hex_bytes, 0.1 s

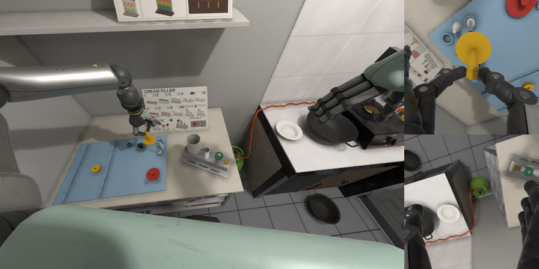R 376 242 245, 0 100 0, -99 0 10, 126, tips 0 -75 145, 23 74 147, 0 74 147, -23 74 147. L -294 549 431, -8 100 5, -51 0 -86, 12, tips 0 17 144, 23 -82 144, 0 -13 146, -23 -89 140. Base. Camera 1602, 0 80 60, 100 0 0

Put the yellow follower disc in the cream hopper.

8017FC8018008008000008008008008008008008008008008008008008F578E7827FC7F97CDFFF800800800800800800800800800800800800800800800
